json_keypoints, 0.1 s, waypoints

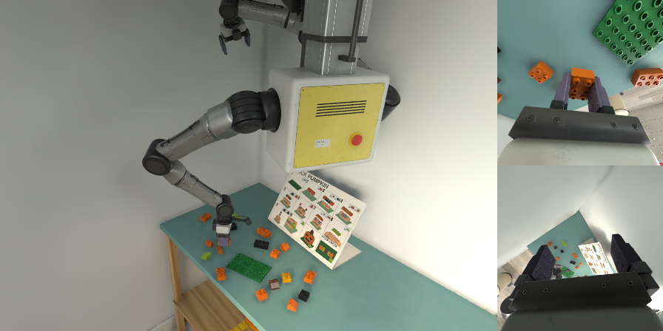R 548 118 806, 45 -27 -85, -2 -95 30, 94. L 225 260 62, 1 0 -100, -92 40 0, 31. Base. Camera -818 513 947, 85 -29 -44, -31 -95 2
{"right": {"points": [494.0, 150.9, 907.9, 549.3, 172.4, 789.1, 547.2, 63.6, 823.1]}, "left": {"points": [223.8, 259.3, 182.3, 201.3, 269.7, 62.2, 247.7, 249.6, 62.4]}, "base": [0.0, 0.0, 0.000]}

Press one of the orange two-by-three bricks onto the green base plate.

{"right": {"points": [493.6, 151.1, 907.2, 549.0, 172.7, 788.4, 546.9, 63.9, 822.3]}, "left": {"points": [135.9, 214.5, 182.3, 129.2, 222.1, 62.3, 143.2, 207.9, 62.3]}, "base": [0.4, 0.1, 0.000]}
